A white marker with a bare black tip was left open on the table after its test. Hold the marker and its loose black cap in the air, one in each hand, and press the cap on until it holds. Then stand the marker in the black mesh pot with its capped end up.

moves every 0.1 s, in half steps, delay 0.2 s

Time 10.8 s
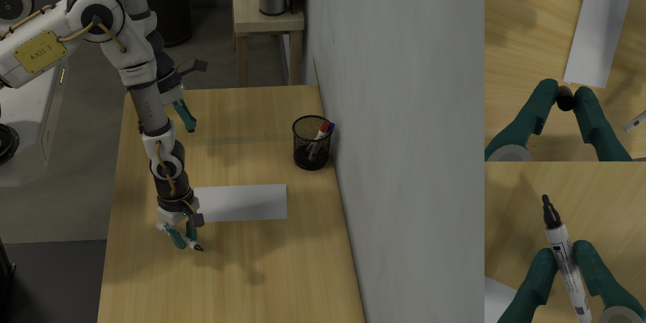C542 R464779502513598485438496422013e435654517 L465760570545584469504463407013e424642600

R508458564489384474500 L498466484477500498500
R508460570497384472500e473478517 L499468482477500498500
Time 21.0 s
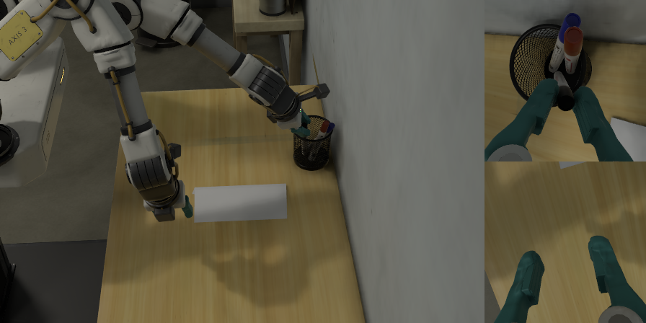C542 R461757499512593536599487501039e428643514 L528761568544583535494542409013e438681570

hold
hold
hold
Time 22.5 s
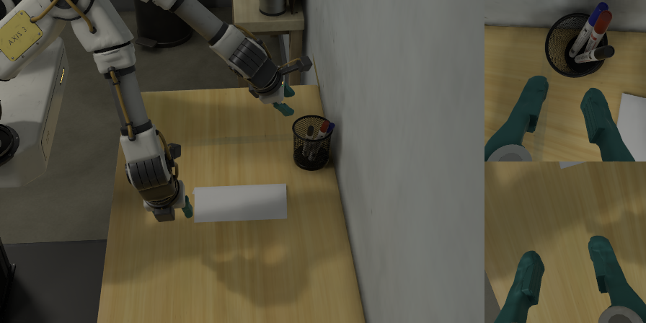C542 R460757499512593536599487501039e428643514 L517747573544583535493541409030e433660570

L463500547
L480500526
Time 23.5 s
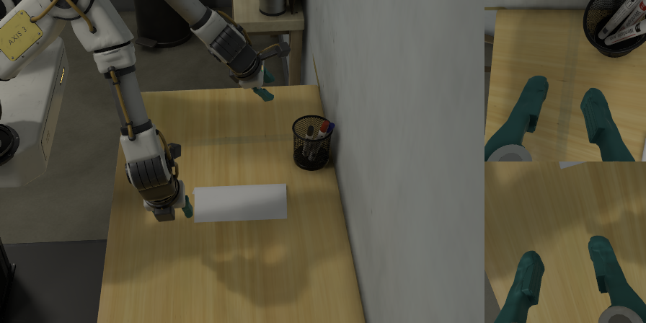C542 R461757499512593536599487501039e428643514 L508746584544583535494542409030e428650572

hold
hold
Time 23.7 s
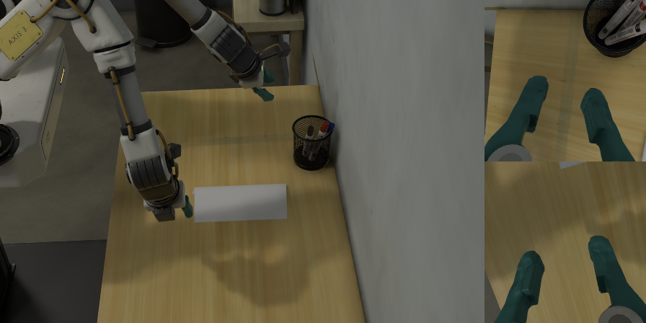C542 R461757499512593536599487501039e428643514 L508746584544583535494542409030e428650572

done
